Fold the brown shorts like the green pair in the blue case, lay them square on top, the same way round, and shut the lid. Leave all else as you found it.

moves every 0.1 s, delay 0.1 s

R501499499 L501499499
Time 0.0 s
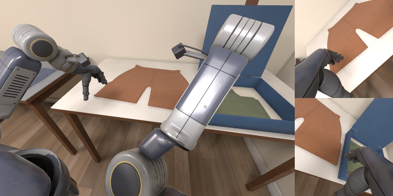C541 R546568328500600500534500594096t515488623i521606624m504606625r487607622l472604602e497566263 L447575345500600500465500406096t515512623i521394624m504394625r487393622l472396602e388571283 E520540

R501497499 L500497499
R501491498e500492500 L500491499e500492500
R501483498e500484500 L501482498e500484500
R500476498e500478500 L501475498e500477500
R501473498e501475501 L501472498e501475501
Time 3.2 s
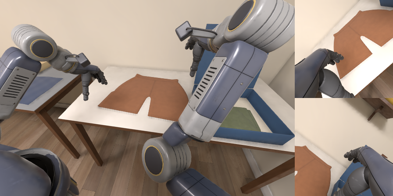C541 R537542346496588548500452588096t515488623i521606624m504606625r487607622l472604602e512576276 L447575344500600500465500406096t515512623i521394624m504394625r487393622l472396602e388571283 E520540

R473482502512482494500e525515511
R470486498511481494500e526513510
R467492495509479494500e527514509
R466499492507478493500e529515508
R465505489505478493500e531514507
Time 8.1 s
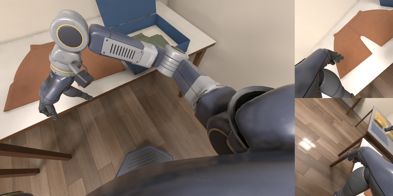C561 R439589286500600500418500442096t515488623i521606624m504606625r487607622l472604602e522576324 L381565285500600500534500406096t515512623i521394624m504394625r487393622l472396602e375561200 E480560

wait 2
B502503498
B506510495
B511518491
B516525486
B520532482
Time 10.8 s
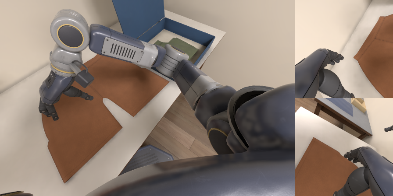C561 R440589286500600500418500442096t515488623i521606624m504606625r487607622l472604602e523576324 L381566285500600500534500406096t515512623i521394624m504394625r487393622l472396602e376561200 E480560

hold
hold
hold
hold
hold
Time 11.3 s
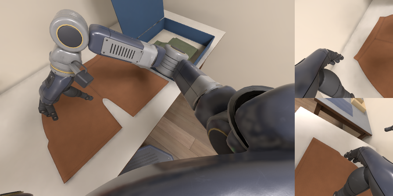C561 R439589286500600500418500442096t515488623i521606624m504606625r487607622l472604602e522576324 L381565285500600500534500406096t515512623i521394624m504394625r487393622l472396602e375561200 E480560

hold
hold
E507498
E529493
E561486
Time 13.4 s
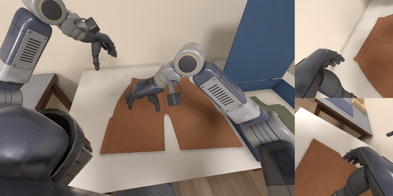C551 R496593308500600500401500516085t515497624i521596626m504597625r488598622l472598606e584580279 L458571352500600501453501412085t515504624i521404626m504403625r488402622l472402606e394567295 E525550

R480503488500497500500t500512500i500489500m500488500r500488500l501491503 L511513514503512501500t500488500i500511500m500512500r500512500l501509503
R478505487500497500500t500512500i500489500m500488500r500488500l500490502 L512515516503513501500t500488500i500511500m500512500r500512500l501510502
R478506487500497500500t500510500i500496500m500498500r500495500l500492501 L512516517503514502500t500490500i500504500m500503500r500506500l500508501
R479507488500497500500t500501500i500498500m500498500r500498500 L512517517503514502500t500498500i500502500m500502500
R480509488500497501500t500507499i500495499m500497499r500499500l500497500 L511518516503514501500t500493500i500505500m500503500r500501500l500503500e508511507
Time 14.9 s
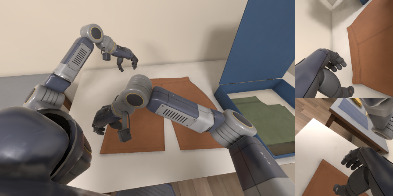C551 R465610291500600500400500499052t515514625i521580626m504581626r488581622l473583609e563586283 L474603381499599516405505469051t515486624i521420625m504420625r488419622l472417609e410584309 E525550

R486518490 L507525516503510501500e512504508
R487521491 L506527516502510500500e515506509
R488523491 L506528515502510500500e516507509
R490523492 L505526513502509500500e516506508
R491521492 L505523511502508500500e515504508
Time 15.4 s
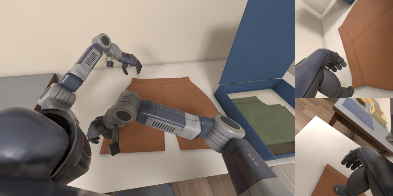C551 R457623286500600500400500499052t515514625i521580626m504581626r488581622l473583609e557591281 L478619391503598520401505490051t515486624i521420625m504420625r488419622l472417609e419588314 E525550

R494517494 L504518509502506500500
R496512495 L503513506501504500500
R498505497 L501506503501503500500
hold
hold
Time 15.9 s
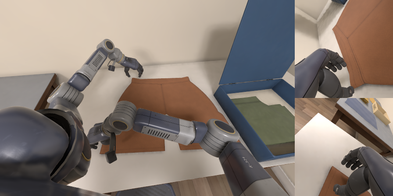C551 R455628285500600500400500499052t515514625i521580626m504581626r488581622l473583609e556594279 L479626394504598521400505498051t515486624i521420625m504420625r488419622l472417609e423589316 E525550

hold
hold
hold
L501498498
R500500498 L501498497
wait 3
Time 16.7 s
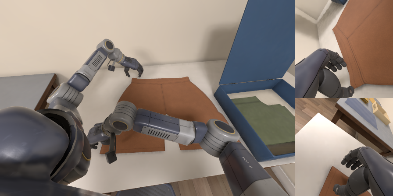C551 R455628285500600500400500499052t515514625i521580626m504581626r488581622l473583609e556594279 L479626394504598521400505497051t515486624i521420625m504420625r488419622l472417609e423589316 E525550

R501501499 L501501499
R501503499 L500504499
R500506499 L500508499
R500508499 L500510499
R500510499 L500512499
R501511499 L500513499
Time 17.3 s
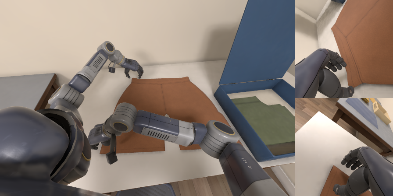C551 R455631285500600500400500499052t515514625i521580626m504581626r488581622l473583609e556596278 L479630394504598521400505497051t515486624i521420625m504420625r488419622l472417609e424591315 E525550

R501510499 L500513499
R501508499 L501511499
R500506499 L501508499
R500504499 L500505498
R500502498 L500502498
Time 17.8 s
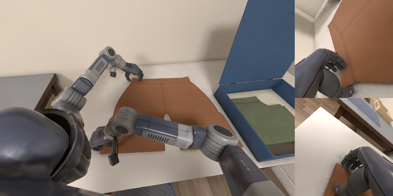C551 R455636285500600500400500499052t515514625i521580626m504581626r488581622l473583609e556598277 L479636394504598521400505497051t515486624i521420625m504420625r488419622l472417609e425594315 E525550

hold
L500501499
Lt501501500
Rt500505500i500496500m500495500r500496500l500495500 Lt501495500i500504500m500504500r500504500l500505500
Ri500495500r500495500l500494500 Li500505500m500505500r500505500l500506500
Rt500505500i500495500m500495500r500495500l500494500 Lm500505500r500505500l500506500
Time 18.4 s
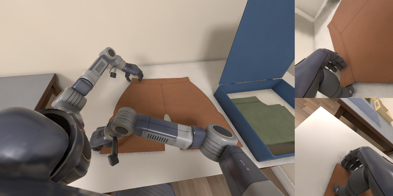C551 R455636285500600500400500499049t515514625i521578626m504578626r488579622l472580609e556598278 L479636395504598522400505497049t515485624i521421625m504422625r488421622l472420609e425594315 E525550

Rt500505500i500495500m500495500r500495500l500494500 Lt500495500i500505500m500505500r500505500l500506500
Ri500494500m500495500r500495500l500494500 Li500505500m500505500r500505500l500506500
Rt500505500i500494500m500494500r500495500l500495500 Lt500496500i500505500m500505500r500505500l500505500
Rt500506500i500494500m500494500r500495500l500495500 Lt500496500i500506500m500505500r500505500l500505500
Rt501506500i500494500m500494500r500495500l500495500 Lt501495500i500506500m500505500r500505500l500505500
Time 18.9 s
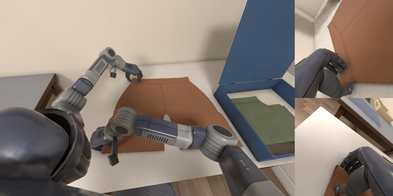C551 R455636285500600500400500499038t514516625i521570626m504570626r488571622l472571609e556598278 L479636395505598521400505497038t514480624i521424626m504430625r488429622l472429609e424594315 E525550

Rt501507500i500494500m500494500r500495500l500495500 Lt501495500i500507499m500505500r500505500l500505500
Rt501508500i500494500m500494500r500495500l500495500 Lt500495500i500508499m500505500r500505500l500505500
Rt501508500i500494500m500494500r500495500l500495500 Lt500495500m500505500r500505500l500505500
R500502499t500509499i500494499m500494499r500495500l500495500 Lt500495500m500505500r500505500l500505500
Rt501510499i500494499m500494499r500495500l500495500 Lt500494500i500506500m500505500r500505500l500505500
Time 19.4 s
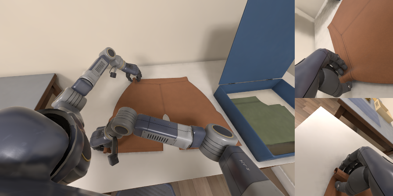C551 R455636285500600500400500499023t514522625i521560626m504560626r488563622l472563609e556598278 L479636395505598521400505497025t515474625i521430625m504438625r488437622l472437609e424594315 E525550

Ri500495500m500494500r500494500l500495500 Lt500494500m500505500r500505500l501505500
Rt501508499i500496500r500494500l500495500 Lt500494500i501506500m500505500r500505500l501505500
Rt501503499i500496500m500495500r500494500l500495500 Lt500494500i501507500m500506500r500505500l500505500
Ri500495500m500494500r500494500l501495500 Lt500493499i500507499m500506499r500505500l500505500
Ri500494500m500494500r500494500l501495500 Lt499492499i500508499m500506499r500505500l500505500
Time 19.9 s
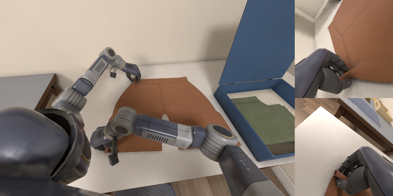C551 R455636285500600500400500499012t514527625i521554626m504553626r488554622l472555609e556598278 L479636395505598522400506497012t516467625i521435626m504445626r488445622l472445609e424594315 E525550

Ri500493499m500494499r500494499l500495500 Lt499493499i500508499m500506499r500506500l500505500
Rt502512498i499494498m500496498 Lt499494500m500506500r500506500
Rt503528492i498488495m501493496 Lt500493499i500501499m500506499
Rt506540483i498482491m501490494r500499500 Lt501482494i499511497m500506497r500501499l500499500
Rt506541480i498479489m501488493 Lt504466484i499519493m501510494r500501500l501500500
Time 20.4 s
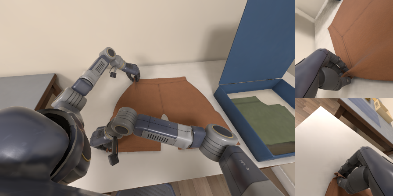C551 R455636285500600500400500499001t514533624i519548625m504548626r487547621l472549609e556598278 L479636395505598522400506497004t515463626i521439626m504449627r488453622l472451609e424594315 E525550

Rm501487493 Lt506457475i499525490m502514492
Rt506539480i498477488
Rt506540479
Ri497476487 Lt506460476i501523489
hold
Li501524489
hold
Lm503513493
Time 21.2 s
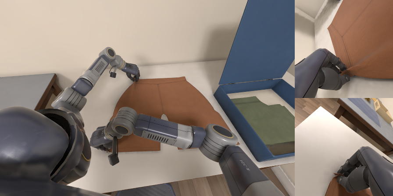C551 R455636285500600500400500499000t514534624i521548625m503548626r487547622l472549609e556598278 L479636395505598522400505497000t516458624i520442626m502451625r488453622l473451609e424594315 E525550

hold
hold
hold
Lm500514492
hold
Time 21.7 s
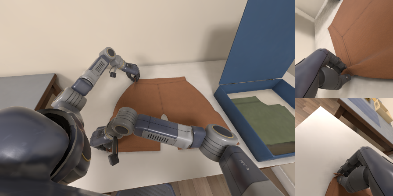C551 R455636285500600500400500499000t514534624i521548625m503548626r487547622l472549609e556598278 L479636395505598522400505497000t518457624i521442626m505450626r488453622l473451609e424594315 E525550

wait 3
Lt503461477
hold
hold
R503498499e503497502 L502500499i499526488
R506493499 L503497498
R509488499t506540479 L505493498
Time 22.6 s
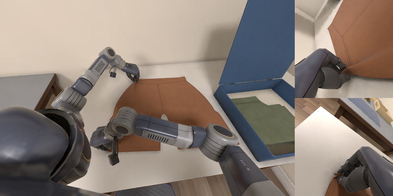C551 R455636285500600500400500499000t514534624i521549625m503548626r487547622l472549609e557598278 L479635395505598521400505497000t518456624i521441626m503453625r488453622l473451609e425594315 E525550

R511484499 L506489498
R513481499 L507486498e499491504
R514479500 L507485498
R514478500 L506487499
R515479500 L507488499500499501500
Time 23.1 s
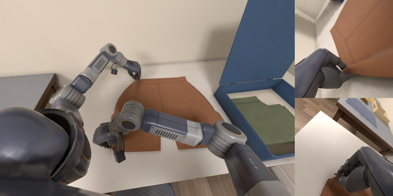C551 R461627285500600500400500499000t514535624i521549625m503548626r487547622l472549609e562595279 L482630394504598521400505497000t519454623i521440627m504456623r488453622l473451609e424591316 E525550

R515480500500499500500 L507488499
R516480500 L507488498500500501500
R516480499e511489503 L507488498500500502500
R516479500500499500500 L507489499
R516480500 L508490499500499501500
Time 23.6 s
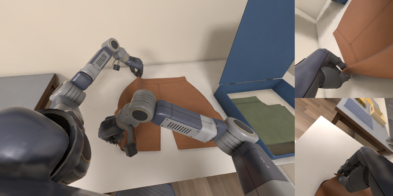C551 R469616286500600500400500498000t514535624i521549625m503548626r487547622l472549609e568591280 L485624394502598521400503497000t519454623i521440627m504456623r488453622l473451609e425588318 E525550

R516480500 L508489498500499501500m501508496
R516480500 L507489498501499502500
R516480499500499500500 L507489499501500502500
R516480500 L507490499500500502500
R516480500500499499500 L507490499
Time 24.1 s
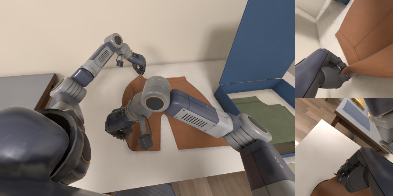C551 R478605287499600500400499497000t514535624i521549625m503548626r487547622l472549609e573587280 L489619394499598522400500496000t520454623i522440627m505456624r488453622l473451609e426585320 E525550

R517481500 L507491499500499501500
R517481500500499500500 L507491499501499501500
R517481499e511490499 L508491499501500502500
R517481499 L508492499500500502500
R517481500 L507492499500499502500
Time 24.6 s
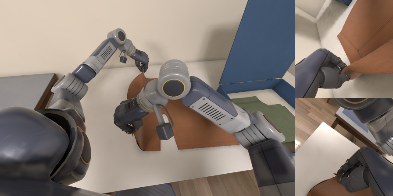C551 R488594287500600500400500495000t514535624i521549625m503548626r487547622l472549609e580581280 L493614394496597522400497495000t520454623i522440627m505456624r488453622l473451609e429581323 E525550

R517481500500499500500 L507493499
R518481500 L507493499500500501500
R518482499 L507493499500500501500
R517483499500499499500 L507494499501499502500
R515484499 L507495499
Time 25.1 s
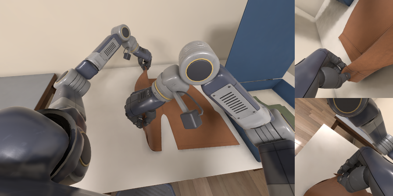C551 R497584288499600500400499494000t514535624i521549625m503548626r487547622l472549609e584577279 L496611394493597522400495494000t520454623i522440627m505456624r488453622l473451609e431578324 E525550

R511488499 L505496499500500501500
R508491499 L503497499
hold
hold
hold
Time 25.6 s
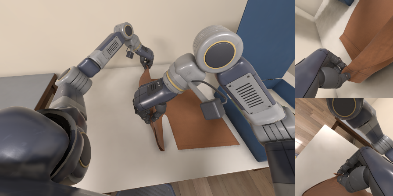C551 R501579288500600500400500494000t514535624i521549625m503548626r487547622l472549609e586575278 L498610395492597522400493494000t520454623i522440627m505456624r488453622l473451609e433577325 E525550

hold
R501499498 L501499499
hold
hold
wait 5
B503494500
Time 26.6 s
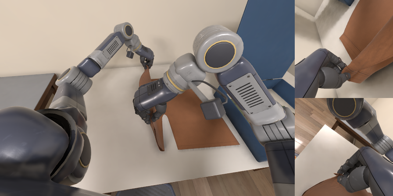C551 R501579288500600500400500494000t514535624i521549625m503548626r487547622l472549609e586575278 L498610395492597522400493494000t520454623i522440627m505456624r488453622l473451609e433577325 E525550

B509483500
B517470500
B523459500
B526452500
B527450500
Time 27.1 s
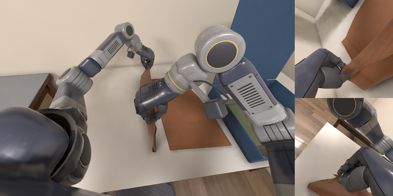C551 R503579288500600500400500494000t514535624i521549625m503548626r487547622l472549609e588576278 L500610395492597522400493494000t520454623i522440627m505456624r488453622l473451609e435577325 E525550

B526454500
B522461500
B515472500
B507486499
hold
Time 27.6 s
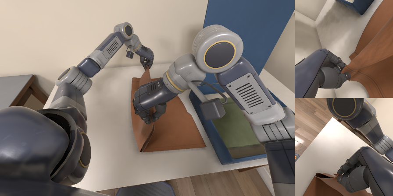C551 R501579288500600500400500494000t514535624i521549625m503548626r487547622l472549609e584575278 L497610394491597522400493494000t520454623i522440627m505456624r488453622l473451609e431577325 E525550

hold
hold
hold
hold
hold
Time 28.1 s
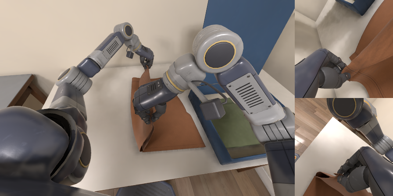C551 R502579288500600500400500494000t514535624i521549625m503548626r487547622l472549609e586575278 L498610395492597522400493494000t520454623i522440627m505456624r488453622l473451609e433577325 E525550

hold
hold
hold
hold
hold
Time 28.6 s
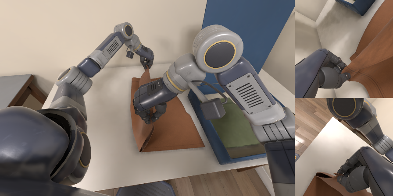C551 R501579288500600500400500494000t514535624i521549625m503548626r487547622l472549609e586575279 L498610395492597522400493494000t520454623i522440627m505456624r488453622l473451609e433577325 E525550

hold
hold
hold
hold
hold
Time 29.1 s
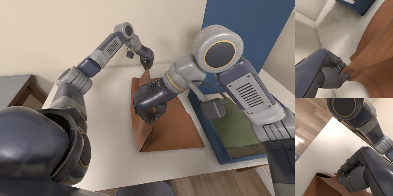C551 R501579288500600500400500494000t514535624i521549625m503548626r487547622l472549609e586575278 L498610395492597522400493494000t520454623i522440627m505456624r488453622l473451609e433577325 E525550

hold
R501500498
R503502499 L501500499
R506505499 L501501499500500501500
R510508500 L502502499500500502500
R514511500500499500500 L503502499500499502500
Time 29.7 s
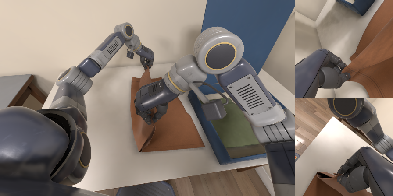C551 R503581288500600500400500494000t514535624i521549625m503548626r487547622l472549609e587576278 L498610395492597522400493494000t520454623i522440627m505456624r488453622l473451609e433577325 E525550

R516513500 L503503499500499502500
R516514500 L503504499500499502500
R516515501 L504504499500499502500
R517516501500499500500 L504505499500500503500
R517515501 L504505500501500503500
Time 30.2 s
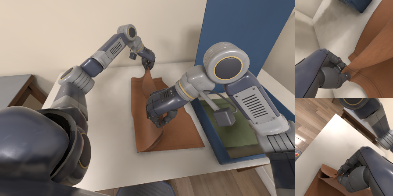C551 R510588289500600500400500493000t514535624i521549625m503548626r487547622l472549609e592584272 L500612395488597521401489492000t520454623i522440627m505456624r488453622l473451609e435577326 E525550

R517515500 L504504500501499502500
R516515500 L505504499500499502500
R516516500501499499500 L505505499500499502500
R517516501 L504505499500499503500
R516515500500499500500e510510485 L503506500
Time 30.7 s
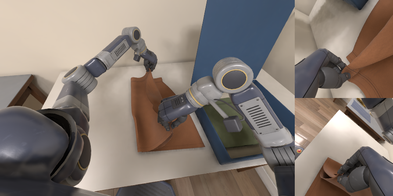C551 R519597290500600500400500491000t514535624i521549625m503548626r487547622l472549609e597592265 L502616395483596521402485491000t520454623i522440627m505457624r488453622l473451609e438577327 E525550

R516515500 L504505500500500502500
R516516501 L505505499500500502500
R516516501500499500500 L505505499500499503500
R516516500 L505506500501499503500
R516516500 L505506500501500503500
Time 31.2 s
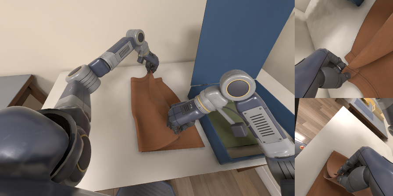C551 R528606291500600500401500490000t514535624i521549625m503548626r487547622l472549609e601598256 L504619396478595520403480490000t520454623i522440627m505457624r488453622l473451609e441577328 E525550

R515516500 L505506499500500502500
R515516500 L505506499500499502500
R515516500500499500500 L505507500501499503500
R516516501 L506507500
R516516501501499499500 L506507499501500502500
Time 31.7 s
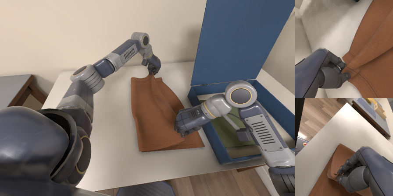C551 R536615292500600500401500489000t514535624i521549625m503548626r487547622l472549609e603604248 L506623396473594521404475489000t520454623i522440627m505457624r488453622l473451609e444578328 E525550

R515516500 L505507499500499503500
R515516500500499500500e503504488 L505507500500499503500
R515517500e503504488 L506507500501500503500
R515517500 L507508500501500502500
R513515500 L506507500500499502500
